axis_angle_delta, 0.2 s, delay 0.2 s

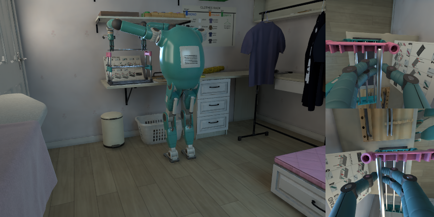R 399 239 1087, 15 1 -99, -99 0 -15, 5, tips 0 -12 145, 12 11 146, -12 11 147. L 392 565 1085, 14 1 -99, 99 0 14, 5, tips 0 11 144, 12 -12 146, -12 -11 146. Base. Camera -1999 881 1067, 92 -32 -24, -34 -94 -2

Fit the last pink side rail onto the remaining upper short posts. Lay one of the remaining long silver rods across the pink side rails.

right position: -0.2 0.1 -0.7; rotation: 0.30 -0.15 -0.94 0.1; gripper: 0.0; thumb: 0.0 2.4 -1.3; index: 0.0 -2.0 -1.0; middle: 0.0 -2.1 -1.1
left position: 0.1 0.2 -0.7; rotation: 0.98 0.20 0.04 0.1; gripper: 0.0; thumb: 0.0 -2.5 -1.4; index: 0.0 2.0 -0.9; middle: 0.0 2.0 -0.9
base: 0.0 0.0 0.0
